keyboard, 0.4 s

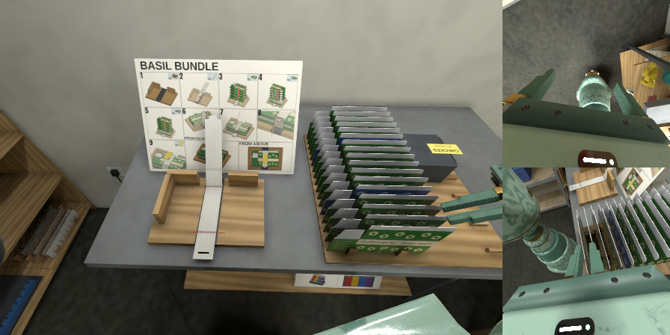R 349 358 200, -79 62 6, 7 -1 100, 13. L -630 434 12, 6 100 -4, 55 0 84, 110. Base. Head -15 50. Camera 536, 0 77 64, 100 0 0

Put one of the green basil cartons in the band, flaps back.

R> d23 f15 s6 q1
